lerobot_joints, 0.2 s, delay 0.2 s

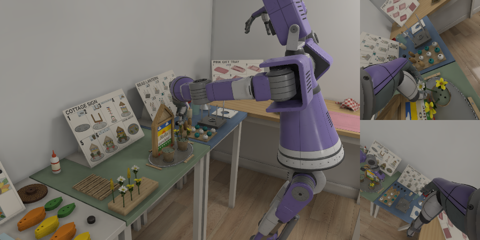R joints 136 82 -63 109 -82 113 -152, 301 -383 588, 0 0 -100, 100 0 0, 96, tips 15 -12 123, 21 106 124, 4 106 125, -13 107 122. L joints 88 3 -91 47 92 -56 -37, 561 -52 143, 1 22 -97, -25 94 21, 28, tips 16 -25 124, 20 -68 125, 4 -68 125, -10 -40 66. Torso joints 520. Base. Camera -223 1258 799, 48 -79 -39, -86 -52 0
{"right_j1.pos": 136.3, "right_j2.pos": 82.3, "right_j3.pos": -63.2, "right_j4.pos": 109.2, "right_j5.pos": -82.0, "right_j6.pos": 112.8, "right_j7.pos": -151.6, "right_grip.pos": 100, "right_thumb_x.pos": 15.0, "right_thumb_y.pos": -12.0, "right_thumb_z.pos": 123.1, "right_index_x.pos": 21.1, "right_index_y.pos": 105.7, "right_index_z.pos": 124.2, "right_middle_x.pos": 4.0, "right_middle_y.pos": 106.3, "right_middle_z.pos": 125.3, "right_ring_x.pos": -12.5, "right_ring_y.pos": 106.7, "right_ring_z.pos": 121.6, "left_j1.pos": 87.5, "left_j2.pos": 3.5, "left_j3.pos": -90.5, "left_j4.pos": 46.5, "left_j5.pos": 91.9, "left_j6.pos": -56.5, "left_j7.pos": -37.0, "left_grip.pos": 29, "left_thumb_x.pos": 16.1, "left_thumb_y.pos": -25.1, "left_thumb_z.pos": 124.2, "left_index_x.pos": 20.3, "left_index_y.pos": -68.2, "left_index_z.pos": 125.3, "left_middle_x.pos": 3.9, "left_middle_y.pos": -68.1, "left_middle_z.pos": 125.1, "left_ring_x.pos": -10.1, "left_ring_y.pos": -40.2, "left_ring_z.pos": 66.4, "t1.pos": 520.2, "forward.pos": 0.0, "left.pos": 0.0, "turn_left.pos": 0.0}

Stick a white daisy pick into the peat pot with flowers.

{"right_j1.pos": 136.3, "right_j2.pos": 82.4, "right_j3.pos": -63.2, "right_j4.pos": 109.2, "right_j5.pos": -82.0, "right_j6.pos": 112.8, "right_j7.pos": -151.6, "right_grip.pos": 100, "right_thumb_x.pos": 14.9, "right_thumb_y.pos": -12.0, "right_thumb_z.pos": 123.1, "right_index_x.pos": 21.1, "right_index_y.pos": 105.6, "right_index_z.pos": 124.3, "right_middle_x.pos": 3.9, "right_middle_y.pos": 106.3, "right_middle_z.pos": 125.3, "right_ring_x.pos": -12.6, "right_ring_y.pos": 106.7, "right_ring_z.pos": 121.6, "left_j1.pos": 86.8, "left_j2.pos": 3.5, "left_j3.pos": -90.6, "left_j4.pos": 46.3, "left_j5.pos": 91.7, "left_j6.pos": -55.8, "left_j7.pos": -37.4, "left_grip.pos": 14, "left_thumb_x.pos": 16.4, "left_thumb_y.pos": -39.2, "left_thumb_z.pos": 120.8, "left_index_x.pos": 19.7, "left_index_y.pos": -62.4, "left_index_z.pos": 123.3, "left_middle_x.pos": 4.6, "left_middle_y.pos": -61.8, "left_middle_z.pos": 123.4, "left_ring_x.pos": -10.1, "left_ring_y.pos": -39.5, "left_ring_z.pos": 65.9, "t1.pos": 520.2, "forward.pos": 0.0, "left.pos": 0.0, "turn_left.pos": 0.0}
